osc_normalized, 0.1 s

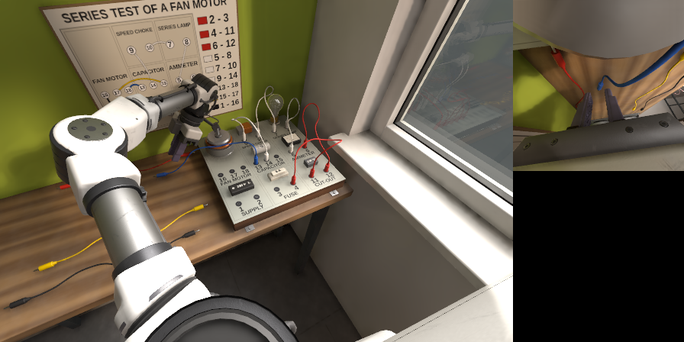R 828 25 66, -12 58 -81, -98 -20 0, 24. Base. Camera 244 -28 566, 63 -24 -74, -35 -94 0

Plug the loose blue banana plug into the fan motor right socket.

[-0.019, 0.071, -0.033, 0.047, 0.001, -0.123, 0.57, 0.000, 0.000, 0.000]
